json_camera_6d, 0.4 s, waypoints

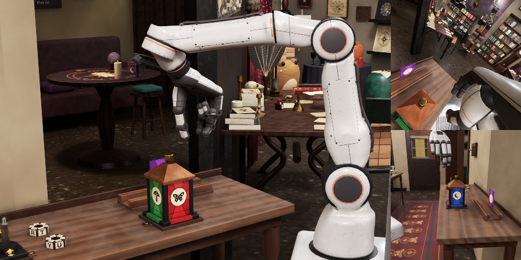R -3 3 1741, 1 97 25, 69 -19 70, 46, tips 22 33 176, 33 100 178, 9 100 178, -14 57 94, -30 56 85. Camera 664, -1 -97 -22
{"arm": {"position": [-0.003, 0.003, 1.741], "rotation": [-0.724, -0.163, 0.670, 0.689, -0.186, 0.700], "gripper": 0.046, "thumb": [0.022, 0.033, 0.176], "index": [0.033, 0.100, 0.178], "middle": [0.009, 0.100, 0.178], "ring": [-0.014, 0.057, 0.094], "little": [-0.030, 0.056, 0.085]}}

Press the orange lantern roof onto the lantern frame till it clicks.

{"arm": {"position": [0.002, 0.004, 1.738], "rotation": [-0.723, -0.153, 0.674, 0.691, -0.191, 0.697], "gripper": 0.046, "thumb": [0.022, 0.033, 0.176], "index": [0.033, 0.100, 0.178], "middle": [0.009, 0.100, 0.178], "ring": [-0.014, 0.057, 0.094], "little": [-0.030, 0.056, 0.085]}}
